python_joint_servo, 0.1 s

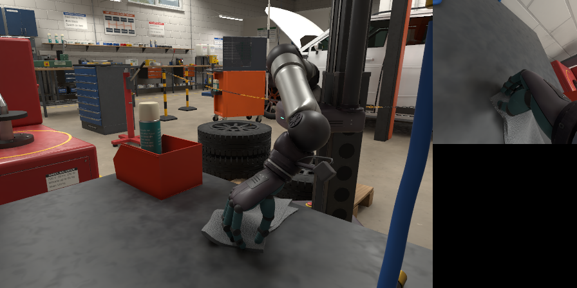R joints -63 81 35 37 102 -65 -93, 352 668 16, 1 -5 -100, 97 23 0, 20, tips 15 29 125, 20 64 126, 4 64 125, -13 65 122, -28 67 109. Torso joints 481. Camera 430 1182 346, -3 -97 -26, -100 3 0
arm.servo_j([-1.108, 1.414, 0.613, 0.641, 1.785, -1.127, -1.622])
arm.gripper.move(0.020)
arm.move_thumb(0.015, 0.029, 0.125)
arm.move_index(0.020, 0.064, 0.126)
arm.move_middle(0.004, 0.064, 0.125)
arm.move_ring(-0.013, 0.065, 0.122)
arm.move_little(-0.028, 0.067, 0.109)
torso.move(0.481)

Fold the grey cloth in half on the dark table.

arm.servo_j([-1.118, 1.439, 0.612, 0.596, 1.784, -1.128, -1.635])
arm.gripper.move(0.021)
arm.move_thumb(0.016, 0.030, 0.125)
arm.move_index(0.021, 0.066, 0.126)
